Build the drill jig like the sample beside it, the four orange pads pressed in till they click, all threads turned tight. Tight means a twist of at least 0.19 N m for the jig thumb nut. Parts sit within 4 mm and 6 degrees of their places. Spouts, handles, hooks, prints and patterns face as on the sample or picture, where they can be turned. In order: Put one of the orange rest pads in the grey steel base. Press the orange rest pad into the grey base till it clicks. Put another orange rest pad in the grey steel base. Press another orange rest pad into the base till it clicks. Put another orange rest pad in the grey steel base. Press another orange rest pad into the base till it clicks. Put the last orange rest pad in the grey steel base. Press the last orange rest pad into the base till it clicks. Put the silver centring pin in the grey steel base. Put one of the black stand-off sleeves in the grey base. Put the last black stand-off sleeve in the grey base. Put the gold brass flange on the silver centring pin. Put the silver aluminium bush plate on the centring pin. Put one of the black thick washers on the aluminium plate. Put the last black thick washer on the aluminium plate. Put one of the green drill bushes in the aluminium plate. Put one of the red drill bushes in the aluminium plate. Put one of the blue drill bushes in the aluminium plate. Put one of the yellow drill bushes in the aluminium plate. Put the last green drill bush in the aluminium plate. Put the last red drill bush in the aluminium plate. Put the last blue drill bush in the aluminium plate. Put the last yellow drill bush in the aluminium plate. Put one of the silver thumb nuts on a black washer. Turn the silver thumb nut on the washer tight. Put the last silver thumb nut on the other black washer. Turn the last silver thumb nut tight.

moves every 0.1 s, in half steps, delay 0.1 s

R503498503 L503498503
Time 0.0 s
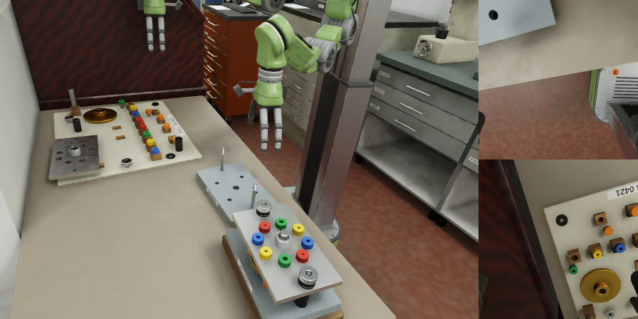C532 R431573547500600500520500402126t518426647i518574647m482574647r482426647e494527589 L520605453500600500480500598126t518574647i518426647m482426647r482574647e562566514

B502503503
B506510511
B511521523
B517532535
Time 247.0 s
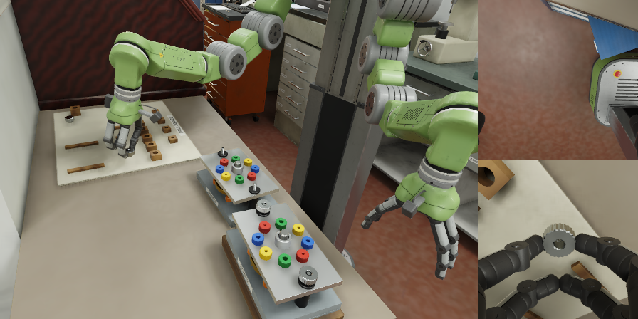C532 R428615441479598504480500402022t518482647i518520647m482507643r482493643e492569494 L584614366500600500436500577126t518574647i518426647m482426647r482574647e592574439

R608462496t500509497i500487496m500501500r500499500
R613464495t500508497i500488496m500502500
R615466496
R613468495t500509497i500487496m500501500
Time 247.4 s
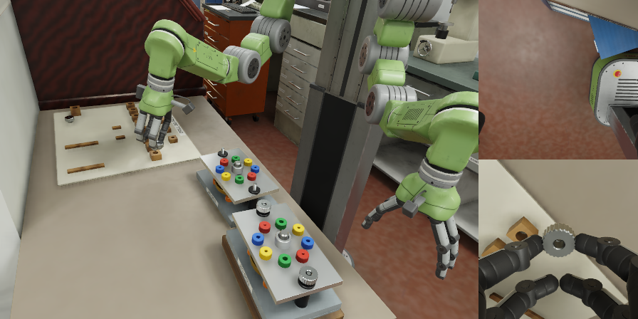C532 R450607440479598504480500402022t518482647i518520647m482509643r482492643e503573497 L584614366500600500436500577126t518574647i518426647m482426647r482574647e592574439

R613470495t500510497i500486496m500499500r500501500
R613472495t500510496i500485495m500498499r500502499
R611474498501498498500
R604478499i500486495r500501500
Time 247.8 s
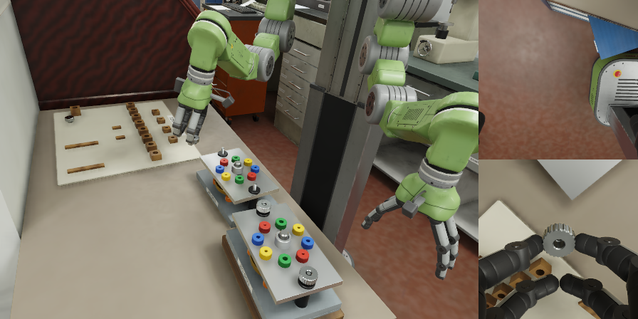C532 R473601438479598504480500402022t518482647i518520647m482508643r482493642e514572500 L584614366500600500436500577126t518574647i518426647m482426647r482574647e592574439

R583488499t500509497r500500501
R557500500
R527512501
R509518500
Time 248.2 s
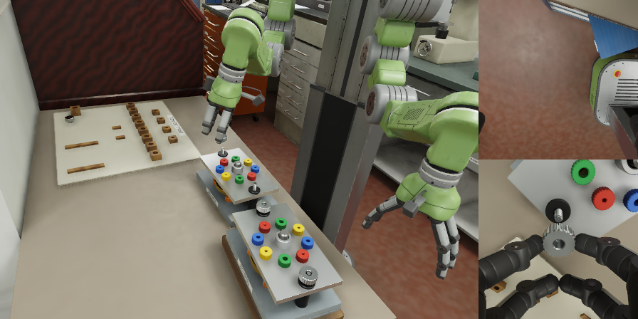C532 R488599438479598504481500402022t518482647i518520647m482508642r482493643e521569503 L584614366500600500436500577126t518574647i518426647m482426647r482574647e592574439

hold
R501504503t500509497i500487496m500501501r500499500
R501498503498500499500t500508497i500488496
Rm500502501
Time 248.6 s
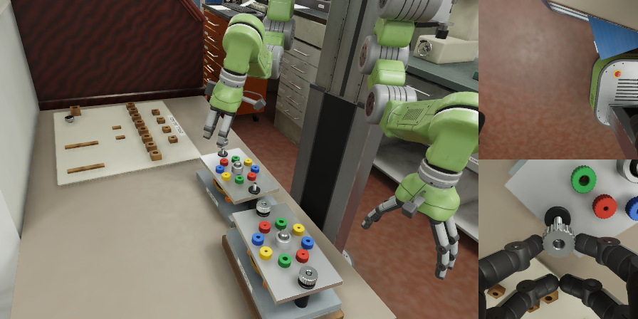C532 R489602438479598504481500402022t518482647i518520647m482508642r482492643e522570503 L584614366500600500436500577126t518574647i518426647m482426647r482574647e592574439

Rr500499500
hold
Rt500509497i500487496m500499500
R500500504r500501500
R499500506i500486495m500498499r500502499
Re502460513
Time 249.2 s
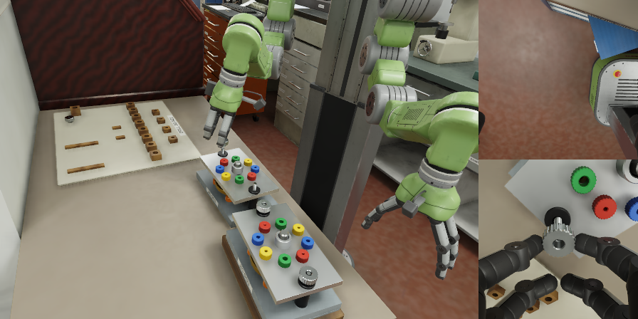C532 R489602438480598504481500402022t518482647i518520647m482509643r482491643e522571503 L584614366500600500436500577126t518574647i518426647m482426647r482574647e592574439

Ri500487496r500501500e503458511
hold
hold
R502502501
R502508501m500501501r500499500
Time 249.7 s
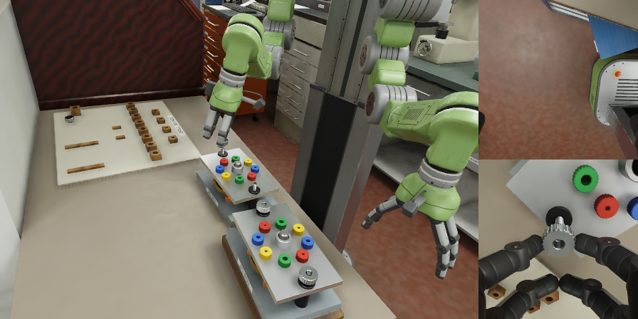C532 R488602438480598504481500402022t518482647i518520647m482508643r482492643e522571504 L584614366500600500436500577126t518574647i518426647m482426647r482574647e592574439

R501508503
R501506503t500508497i500488496m500502501
R501506503r500499500
R501506503
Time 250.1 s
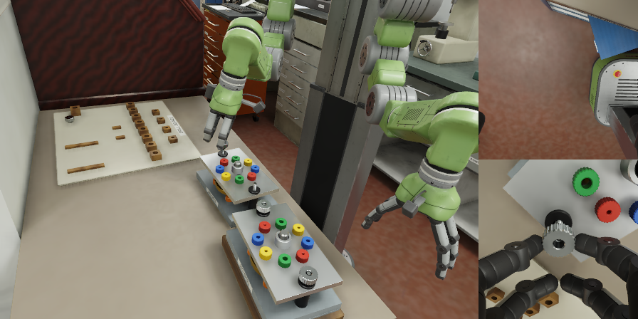C532 R489604438480598504481500402022t518482647i518520647m482509644r482492643e522572504 L584614366500600500436500577126t518574647i518426647m482426647r482574647e592574439

hold
Rt500509497i500487496m500499499r500501500
Rt500510497i500486495m500498499r500502499
hold
R501500503
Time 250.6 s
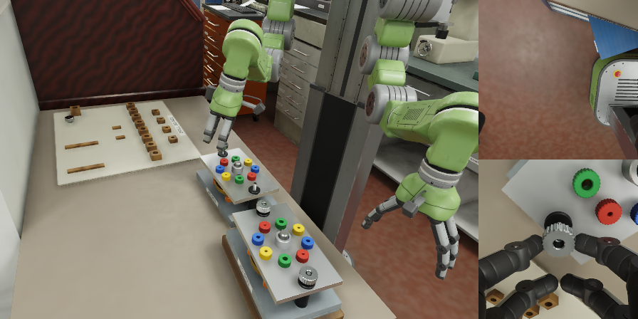C532 R489605438480598504481500402022t518482647i518520647m482509643r482492643e522573504 L584614366500600500436500577126t518574647i518426647m482426647r482574647e592574439

R501502503
R501506503t500508497i500488496m500501501r500499501
R500506504r500498501
R500506504t500506498i500491498
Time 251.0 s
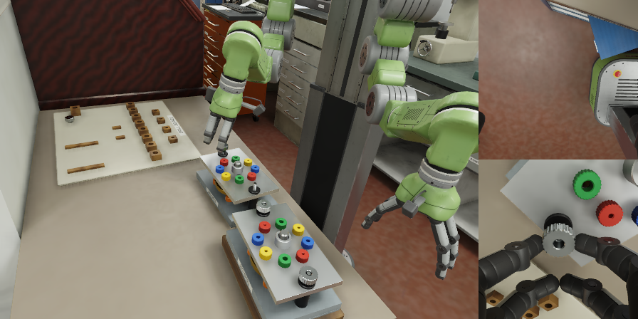C532 R489606438480598504481500402022t518482647i518520647m482509643r482492643e522574504 L584614366500600500436500577126t518574647i518426647m482426647r482574647e592574439

Rt500502499i500497499m500500499r500500499e503474506
R501498503t500499500i500500499
Rt500498500i500501500m500501499r500500499
R499496502500492500500t500498500i500501500m500502500r500498500
R502498497500452500500t500498500i500502500m500503501r500497501
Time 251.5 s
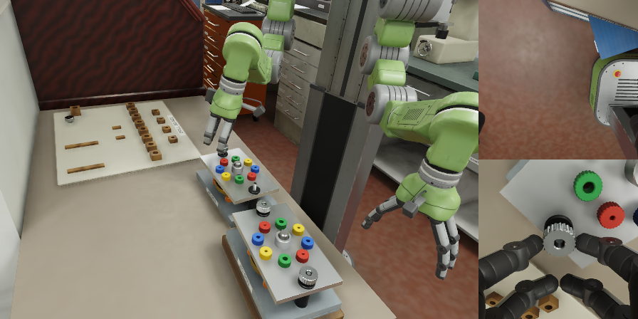C532 R489606438480598504481500402026t518480647i518522647m482509643r482492642e522574504 L584614366500600500436500577126t518574647i518426647m482426647r482574647e592574439

R503502490500406500500t500495500i500505500m500508502r500491502
R506502490501382498500m500511503r500488503
R506500490501376498500i500503500m500511503r500488503
R508498491500376500500i500499500m500508502r500491502
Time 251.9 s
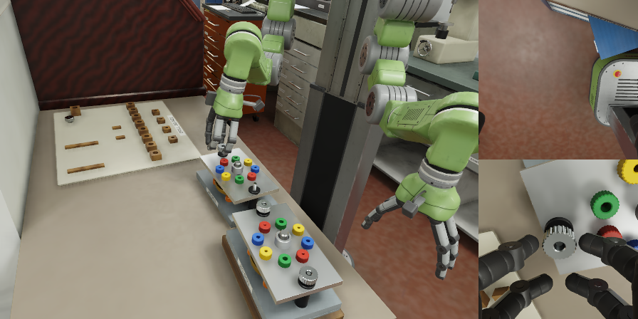C532 R489606435481598493535500406034t518476647i518526647m482515644r482485644e522577507 L584614366500600500436500577126t518574647i518426647m482426647r482574647e592574439

R511498492498376499500m500505501
R515500494501376498500r500497501
R514500499500378500500
R515498502500378500500m500502501
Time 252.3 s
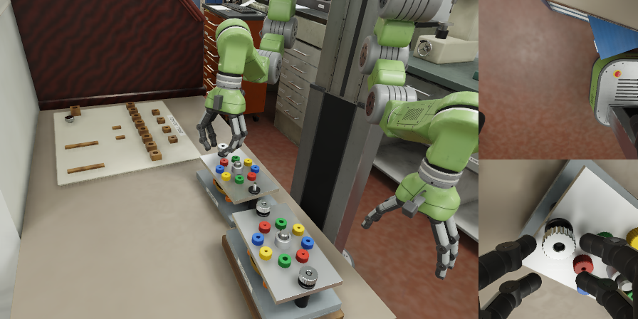C532 R492606433494598482595500467034t518475647i518525647m482523646r482476646e521576510 L584614366500600500436500577126t518574647i518426647m482426647r482574647e592574439

R516498504500376500500m500501500
R514498508500376500500m500501500
R514498512500376500500
R510498515500376500500
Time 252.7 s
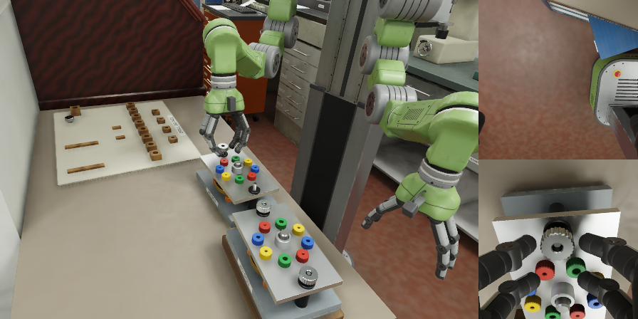C532 R495607433510598484585500552034t518475647i518525647m482525647r482475647e519571510 L584614366500600500436500577126t518574647i518426647m482426647r482574647e592574439

R507498516500376500500
R504498518500376500500
R504498518498376499500
R499500518498374499500
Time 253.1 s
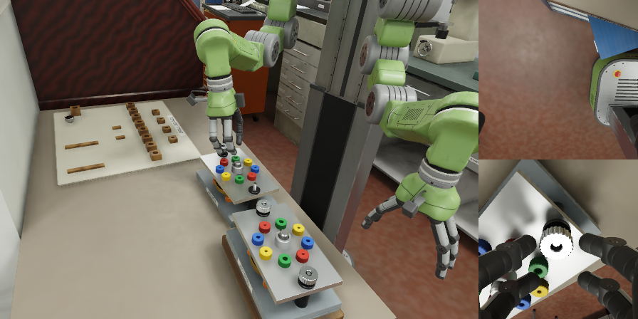C532 R497606436519598498515499599034t518475647i518525647m482525647r482475647e517561506 L584614366500600500436500577126t518574647i518426647m482426647r482574647e592574439

R495498518500374500500
R491498516499376502500e502478480
R489500515500376500500t500504500i500496500m500497500r500503500e506494485
R489500512500376500500t500506500i500494500m500495500r500505500e508496491
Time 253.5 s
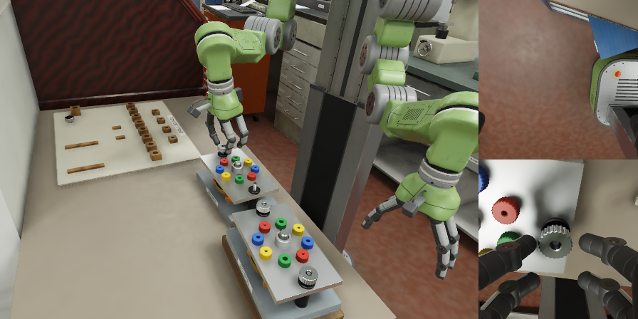C532 R496606440514598513433500574034t518475647i518525647m482525647r482475647e517552503 L584614366500600500436500577126t518574647i518426647m482426647r482574647e592574439

R489498508500392500500t500506500r500505500e509492496
R497500505500470500500t500502500i500499500m500498500r500501500
R506500501500558500500t500505498i500494498m500495498r500505498
R511500497500606500500t500509496i500487495m500489496r500512496
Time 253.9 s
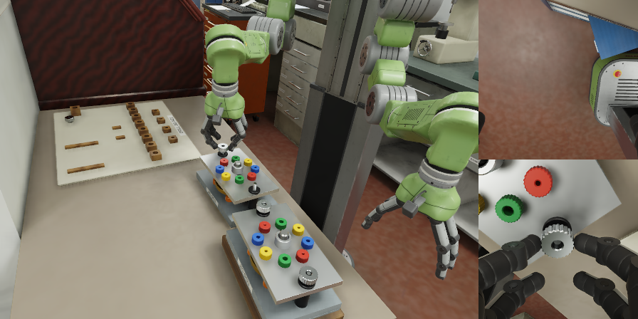C532 R494606441504598519402500520025t518479647i518521647m482521646r482480647e519552502 L584614366500600500436500577126t518574647i518426647m482426647r482574647e592574439

R510500494500616500500t500512495i500483493m500485494r500515494
R509498492500618500500i500485494e493524512
R506498490498618499500t500513496i500484495r500507498e497520517
R503498490499618502500t501512496i500486495m500498500r500502500
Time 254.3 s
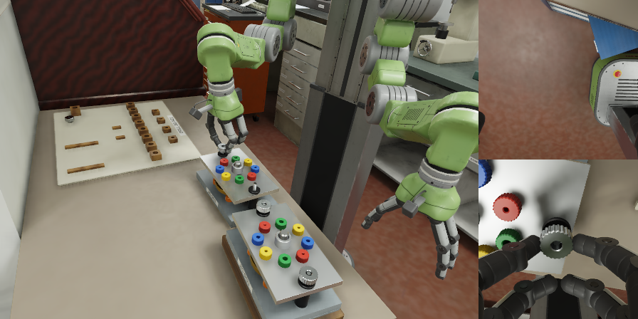C532 R497607439516598511444500583022t518480646i518518646m482508641r482493642e517558502 L584614366500600500436500577126t518574647i518426647m482426647r482574647e592574439

R500498488499618502500t501511497i500487496m500500501r500500501
R497498489500618500500t501510497i500489497m500502502r500498501e504542518
R492498489500618500500t500508498i500492498m500504502r500496502
R489498491500618500500t500506498i500494498m500506502r500494502
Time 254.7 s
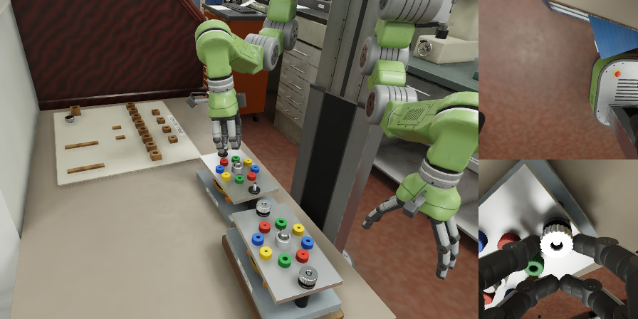C532 R498607436519598496524500597022t518480647i518518646m482508642r482493642e517565506 L584614366500600500436500577126t518574647i518426647m482426647r482574647e592574439

R488498493499618502500t500505498i500496498m500507502r500493502
R486500497499618502500t500504499i500496499m500506502r500494502
R485500498500618500500i500497499m500505502r500495502
R485498503500618500500t501505498i500495498m500501500r500499500
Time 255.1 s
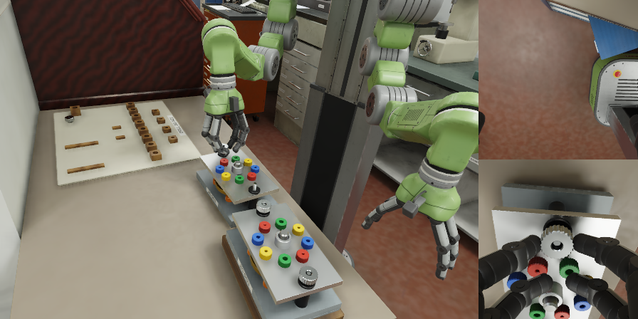C532 R495607433509598483588500548024t518480647i518520647m482515645r482486645e519575509 L584614366500600500436500577126t518574647i518426647m482426647r482574647e592575439

R485500506500618500500i500493498m500499500
R486500508500618500500i500494498
R488498509500618500500t500505498i500491497m500498499r500502499
R489498512502618501500t500507498i500488496m500495498r500505499
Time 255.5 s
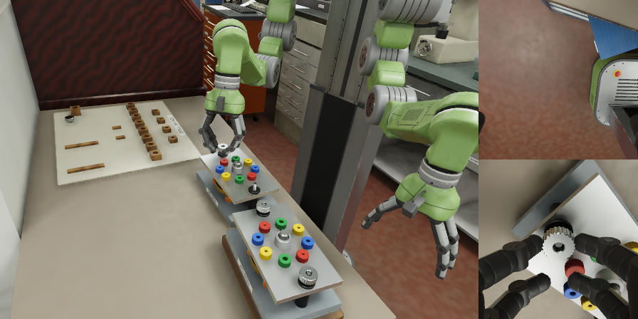C532 R492607433494598482594499467024t518481646i518521647m482515645r482485645e520580509 L584614366500600500436500577126t518574647i518426647m482426647r482574647e592575439

R489500515502616501500t500508498i500487496m500495498e505488487
R493500517500616500500i500486496m500495499r500505499
R495498518499618502500t500507498i500488497m500498500r500502500
R499500518500618500500t500505498i500490497m500502501r500498500
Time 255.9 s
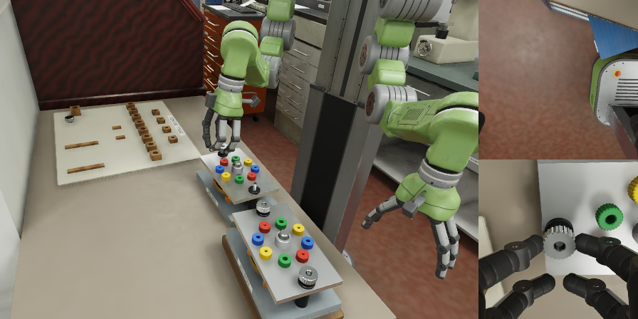C532 R489607435483598493539500408023t518482647i518521647m482511643r482490644e522579506 L584614366500600500437500577126t518574647i518426647m482426647r482574647e592574439

R502500517500616500500t500503499i500492498m500505502r500496502
R505498516500616500500t500502499i500493498m500506501r500494501
R505498516500608500500i500495498m500505501r500495501
R503498511500570500500i500495499m500504501r500496501
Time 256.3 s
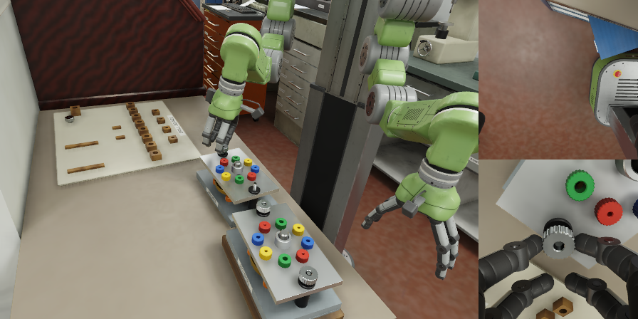C532 R490607439483598508458500409023t518481647i518521647m482514645r482487645e521572503 L584614366500600500436500577126t518574647i518426647m482426647r482574647e592574439

R501500507500528500500i500494498m500501500r500499500
Rt500507498i500489497m500496499r500504499
Rt500508498i500487496m500493498r500507498
R500498504500506500500t500506498i500490497m500495498r500505498
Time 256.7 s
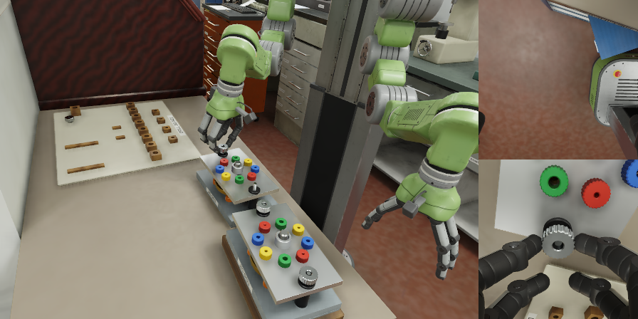C532 R490607440486598513432500427024t518480647i518520647m482517645r482484645e521568502 L584614366500600500436500577126t518574647i518426647m482426647r482574647e592574439

R503498506500538500500t500502499i500497499m500501500r500499500
R507500508500558500500t500499500i500501500m500505501r500495501
R502498505500506500500t500498500i500502500m500507502r500493502
R494498499500430500500t500497500i500502500m500506501r500494501
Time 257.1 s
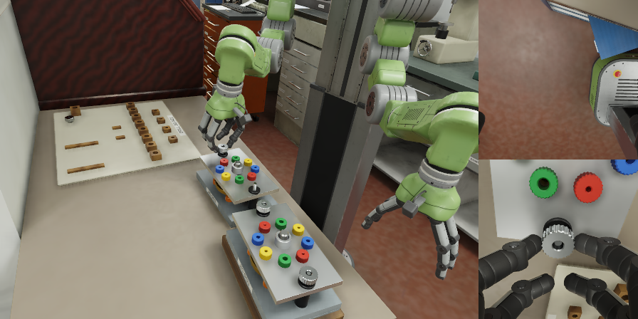C532 R491607440490598516417500444024t518480647i518521647m482513644r482487644e520565501 L584614366500600500436500577126t518574647i518426647m482426647r482574647e592574439

R491500492500384500500t500497500i500503500m500505501r500495501
R492498489498374499500t500497500i500503500m500504500r500496500
R498498487498376499500
R501498487500376500500i500501500m500503501r500497501
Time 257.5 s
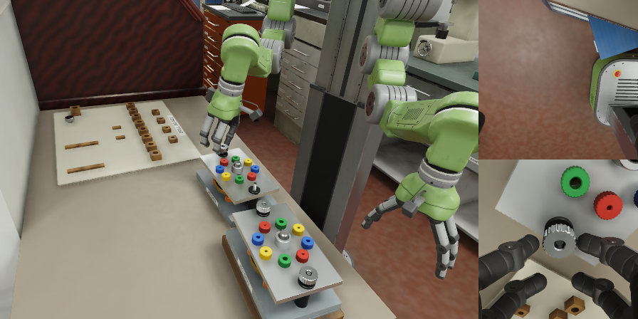C532 R489607438482598507468501405031t518477647i518524647m482520645r482481645e522567505 L584614366500600500436500577126t518574647i518426647m482426647r482574647e592574439

R502500488499376502500m500503501r500496501
R504500489498376499500i500499500
R508500491500376500500
R511498492500376500500
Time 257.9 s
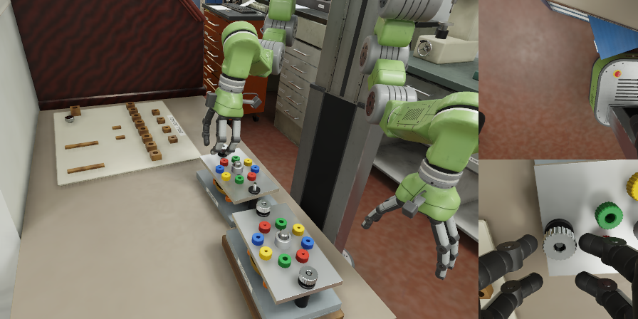C532 R490607435484598490553500415033t518476647i518525647m482523646r482477646e523569511 L584614366500600500436500577126t518574647i518426647m482426647r482574647e592574439

R514498496500376500500
R514498499500376500500
R515498502498376499500
R516500504498376499500
